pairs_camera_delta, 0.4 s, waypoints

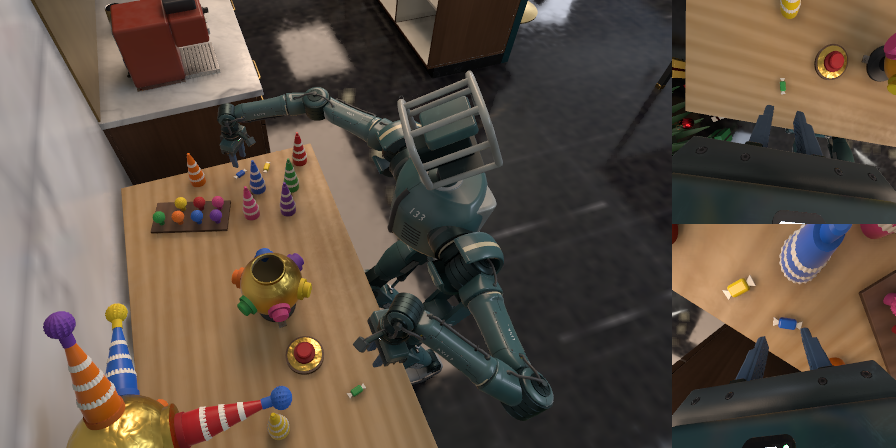R -356 -238 1717, 1 58 82, -34 77 -54, 46. L 91 306 1094, -22 62 75, -30 -78 56, 29. Base. Camera 1334, -1 -59 -81

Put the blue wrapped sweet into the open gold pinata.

R: position x=-3 y=+1 z=-3 rotation rx=-0.3 ry=-14.0 rz=-20.2 | base forward=+0 left=+0 turn_left=+0.0
